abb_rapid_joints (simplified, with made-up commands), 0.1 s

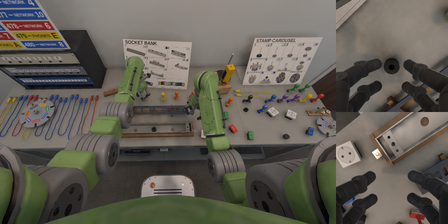R joints -6 -21 68 63 125 142 73, 467 -155 123, 0 1 -100, 53 85 1, 44, tips 19 -30 147, 18 30 147, -18 30 146, -18 -30 146. L joints -4 39 12 37 35 -108 84, 644 155 49, -1 0 -100, -71 -70 1, 30, tips 18 23 146, 18 -23 147, -18 -23 147, -18 23 147. Torso joints 744. Base. Camera 100 -1 794, 49 -1 -87, -2 -100 0
T_ROB_R: MoveAbsJ [-6.1,-21.0,67.7,63.5,124.9,141.9,72.9], v10, fine, tool0;
T_ROB_R: g_MoveTo 44.4;
T_ROB_R: Set_thumb [18.9,-30.0,146.6];
T_ROB_R: Set_index [18.4,30.4,146.7];
T_ROB_R: Set_middle [-18.4,30.3,146.5];
T_ROB_R: Set_ring [-18.4,-30.5,146.3];
T_ROB_L: MoveAbsJ [-4.3,39.4,12.4,36.8,34.7,-108.3,83.8], v10, fine, tool0;
T_ROB_L: g_MoveTo 29.9;
T_ROB_L: Set_thumb [18.4,23.2,146.2];
T_ROB_L: Set_index [18.4,-22.7,146.8];
T_ROB_L: Set_middle [-18.4,-22.7,146.8];
T_ROB_L: Set_ring [-18.4,23.1,146.5];
Set_torso [744.5];
Set_base [0.0,0.0,0.0];

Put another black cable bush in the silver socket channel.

T_ROB_R: MoveAbsJ [-6.1,-21.2,67.8,63.6,124.9,141.9,72.8], v10, fine, tool0;
T_ROB_R: g_MoveTo 44.1;
T_ROB_R: Set_thumb [18.9,-29.8,146.5];
T_ROB_R: Set_index [18.4,30.4,146.9];
T_ROB_R: Set_middle [-18.4,30.2,146.5];
T_ROB_R: Set_ring [-18.4,-30.3,146.3];
T_ROB_L: MoveAbsJ [-4.3,39.5,11.6,36.6,33.7,-106.5,82.8], v80, fine, tool0;
T_ROB_L: g_MoveTo 30.1;
T_ROB_L: Set_thumb [18.4,23.3,146.2];
T_ROB_L: Set_index [18.4,-23.0,146.1];
T_ROB_L: Set_middle [-18.4,-23.0,146.1];
T_ROB_L: Set_ring [-18.4,23.0,146.1];
Set_base [0.0,0.1,0.0];
